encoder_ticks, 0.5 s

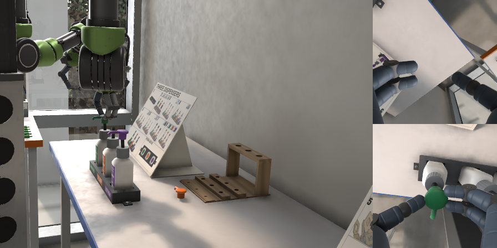R joints -51 -7 108 20 -67 145, 306 103 184, 2 -1 -100, -13 -99 1, 24, tips 0 -21 130, 12 20 131, -12 21 131. L joints 18 -7 118 -42 -107 -102, 367 386 242, 0 0 -100, -34 94 0, 45, tips 0 32 130, 12 -31 131, -12 -31 131. Torso joints 816. Base. Camera -479 -1051 464, 69 69 -20, 71 -70 5
1473,1963,3281,2279,1288,3702,24,0,-21,130,12,20,131,-12,21,131,2248,1968,3386,1569,829,888,45,0,32,130,12,-31,131,-12,-31,131,816,0,0,2048

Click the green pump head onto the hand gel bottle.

1505,1973,3263,2343,1273,3690,6,0,-15,127,12,17,129,-12,17,129,2248,1968,3385,1569,829,888,45,0,32,129,12,-31,130,-12,-31,130,816,0,0,2048
